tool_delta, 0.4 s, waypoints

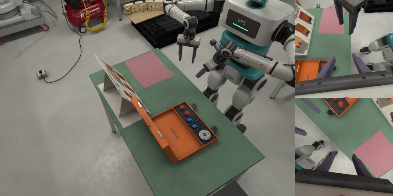R 200 895 1041, 0 100 0, -93 0 38, 70. L 276 871 895, -28 89 36, 79 0 62, 70. Base. Camera 1087, -4 77 64, 100 5 0

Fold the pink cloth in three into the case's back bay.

R501500500500500500500 L499499500500500500500 B464502451
